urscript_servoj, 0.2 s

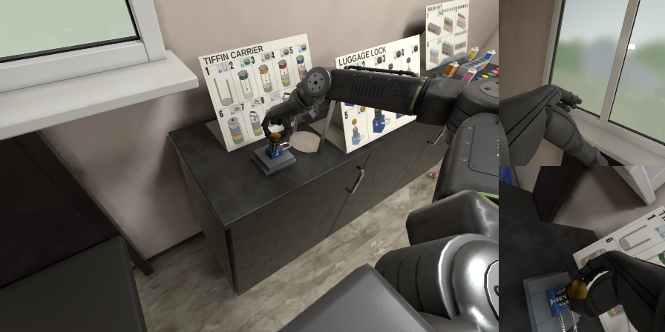R joints 107 75 -116 92 110 -47 -28, 527 -389 103, -1 -1 -100, 82 58 -1, 24, tips 12 22 104, 20 57 105, 5 59 105, -8 33 55, -18 33 49. L joints 74 113 -13 131 90 -66 98, 339 358 528, 80 -39 -46, -57 -75 -34, 81, tips 13 10 103, 18 -89 104, 3 -89 105, -11 -90 102, -24 -88 86. Torso joints 679. Base. Head -32 46. Camera 120 -43 525, 59 -37 -72, -53 -85 0
servoj([1.8648, 1.3175, -2.0297, 1.6039, 1.9226, -0.8137, -0.4861]) # right
rq_move(180) # right
set_thumb([0.012, 0.022, 0.104]) # right
set_index([0.020, 0.057, 0.105]) # right
set_middle([0.005, 0.059, 0.105]) # right
set_ring([-0.008, 0.033, 0.055]) # right
set_little([-0.018, 0.033, 0.049]) # right
servoj([1.2995, 1.9788, -0.2225, 2.2787, 1.5676, -1.1467, 1.7126]) # left
rq_move(0) # left
set_thumb([0.013, 0.010, 0.103]) # left
set_index([0.018, -0.089, 0.104]) # left
set_middle([0.003, -0.089, 0.105]) # left
set_ring([-0.011, -0.090, 0.102]) # left
set_little([-0.024, -0.088, 0.086]) # left
set_torso([0.679])
set_base([0.000, 0.000, 0.0000])
set_head([-0.5575, 0.8043])

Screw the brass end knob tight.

servoj([1.9302, 1.3535, -2.0896, 1.8213, 1.2979, -0.8046, 0.5164]) # right
rq_move(231) # right
set_thumb([0.014, 0.038, 0.099]) # right
set_index([0.018, 0.047, 0.102]) # right
set_middle([0.005, 0.053, 0.102]) # right
set_ring([-0.008, 0.033, 0.052]) # right
set_little([-0.017, 0.033, 0.047]) # right
servoj([1.2956, 1.9773, -0.2204, 2.2784, 1.5655, -1.1467, 1.7139]) # left
set_head([-0.5563, 0.8038])
